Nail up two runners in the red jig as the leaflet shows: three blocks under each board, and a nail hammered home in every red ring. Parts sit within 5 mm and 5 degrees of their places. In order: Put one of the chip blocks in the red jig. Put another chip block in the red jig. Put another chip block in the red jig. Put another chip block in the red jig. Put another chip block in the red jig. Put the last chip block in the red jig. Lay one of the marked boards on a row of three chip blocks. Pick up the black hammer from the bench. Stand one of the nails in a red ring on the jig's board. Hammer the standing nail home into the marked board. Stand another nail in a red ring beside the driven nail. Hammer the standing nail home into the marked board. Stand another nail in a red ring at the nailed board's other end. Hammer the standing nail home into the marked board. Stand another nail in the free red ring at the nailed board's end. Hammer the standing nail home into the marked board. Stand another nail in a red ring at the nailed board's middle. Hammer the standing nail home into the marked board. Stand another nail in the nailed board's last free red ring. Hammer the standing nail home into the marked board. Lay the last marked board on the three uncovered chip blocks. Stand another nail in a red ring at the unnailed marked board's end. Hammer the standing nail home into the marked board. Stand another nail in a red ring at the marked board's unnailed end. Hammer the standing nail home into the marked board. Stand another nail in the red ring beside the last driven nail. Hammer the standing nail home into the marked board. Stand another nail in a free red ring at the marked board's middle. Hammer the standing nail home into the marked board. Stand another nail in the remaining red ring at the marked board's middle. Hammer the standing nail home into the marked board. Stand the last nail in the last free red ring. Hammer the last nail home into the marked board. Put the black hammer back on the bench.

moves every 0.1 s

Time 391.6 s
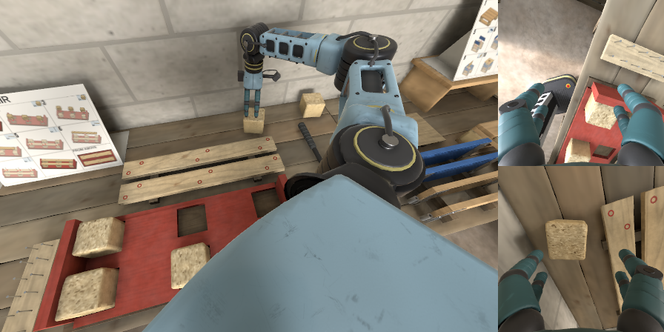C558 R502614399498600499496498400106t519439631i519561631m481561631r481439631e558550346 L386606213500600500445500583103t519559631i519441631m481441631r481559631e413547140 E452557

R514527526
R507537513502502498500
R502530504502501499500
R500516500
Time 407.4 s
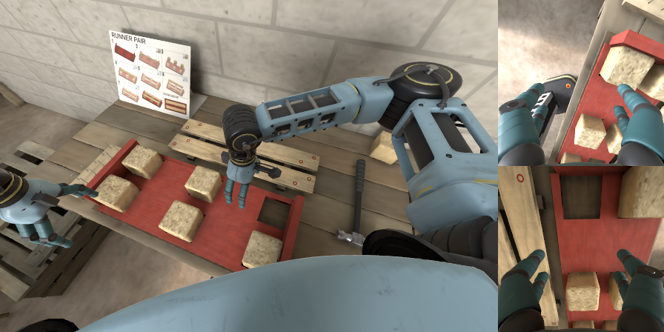C558 R496614309500600500465500406101t519441631i519559631m481559631r481441631e572550319 L395606282500600500502500600103t519559631i519441631m481441631r481559631e376547207 E487557

R520499506501495499500
R536499512501490498500i500502500
R549500517501487496500
R558500521501484496500
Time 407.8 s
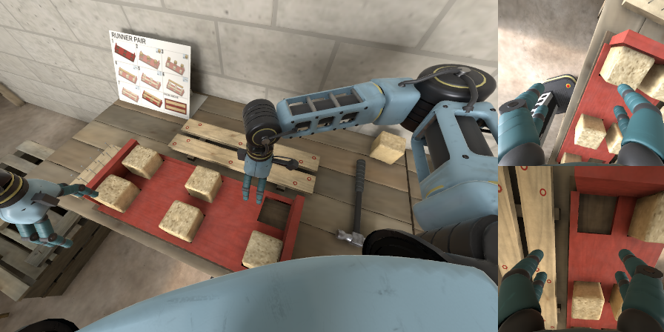C558 R509614314502600501477501403106t519439631i519561631m481561631r481439631e581549317 L395606282500600500502500600103t519559631i519441631m481441631r481559631e376547207 E487557

R562499522502483495500
R563499522502483495500
R562499522502483494500
R562499522502483495500
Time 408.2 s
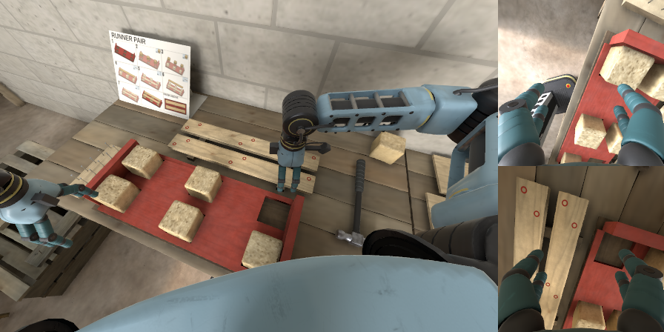C558 R530614322507600504497504400106t519439631i519561631m481561631r481439631e599548307 L395606282500600500502500600103t519559631i519441631m481441631r481559631e376547207 E487557

R562499522502483494500
R563499522502483494500
R562500522502483494500
R562499522502483495500
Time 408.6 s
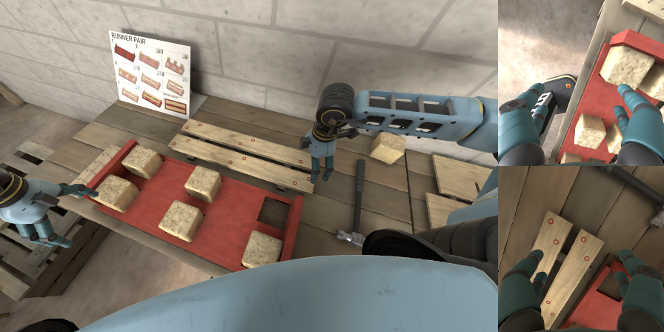C558 R551614331511599508519506402106t519439631i519561631m481561631r481439631e612549294 L395606282500600500502500600103t519559631i519441631m481441631r481559631e376547207 E487557

R562499522502483495500
R563499522502483495500
R563500522502483494500
R563500522502483494500
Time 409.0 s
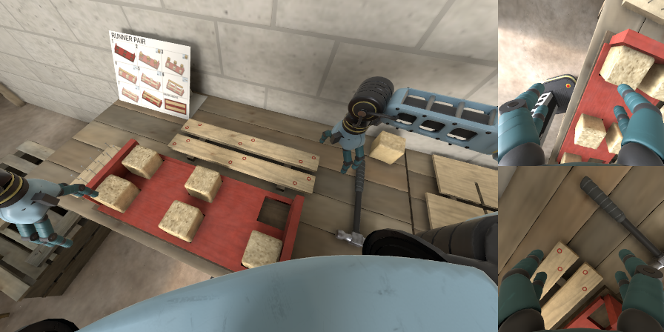C558 R570614338513598512536506407106t519439631i519561631m481561631r481439631e619549281 L395606282500600500502500600103t519559631i519441631m481441631r481559631e376547207 E487557

R562499522502483494500
R562499522502483495500
R562498522502483495500
R562499522503483495500
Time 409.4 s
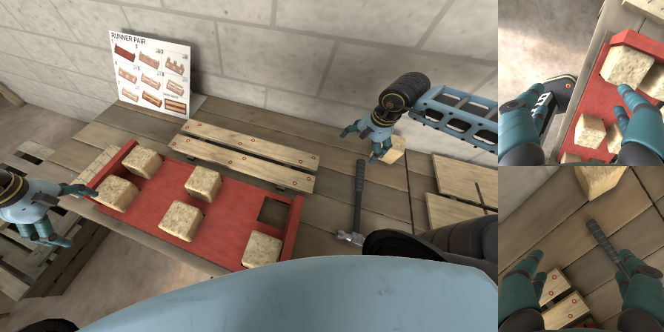C558 R594614348516597517557505418106t519439631i519561631m481561631r481439631e623550273 L395606282500600500502500600103t519559631i519441631m481441631r481559631e376547207 E487557

R563499522503483495500
R562499522503483495500
R563498522502483495500e500502496
R562498522502483494500e499502501
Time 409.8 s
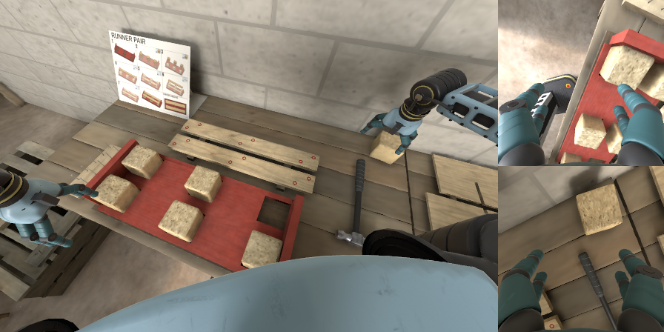C558 R613613355516596522571504430106t519439631i519561631m481561631r481439631e624549270 L395606282500600500502500600103t519559631i519441631m481441631r481559631e376547208 E487557

R562499522503484494500e498502505
R559501521503484495500
R553506519503486496500
R538520513502490496500
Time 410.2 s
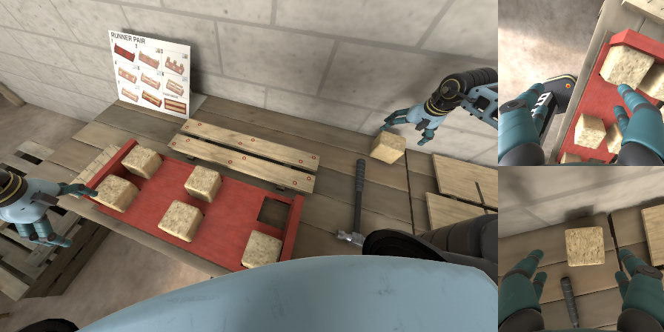C558 R633614363516595527584501445106t519439631i519561631m481561631r481439631e623550272 L395605282500600500502500600103t519559631i519441631m481441631r481559631e376547207 E487557

R522531508502494497500
R509527503
hold
hold
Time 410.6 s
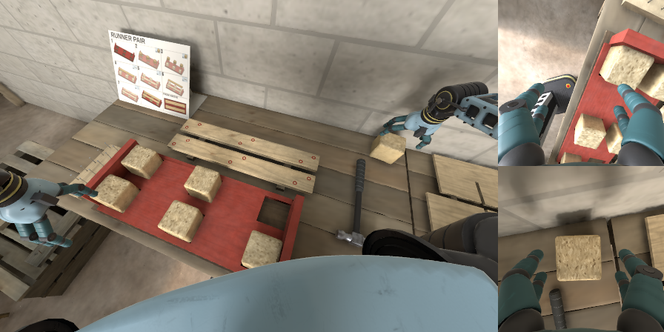C558 R639623365517594529587500450106t519439631i519561631m481561631r481439631e622550275 L395605282500600500502500600103t519559631i519441631m481441631r481559631e376547207 E487557

R499500499
R499500499
R499502500
R498509502500498500500
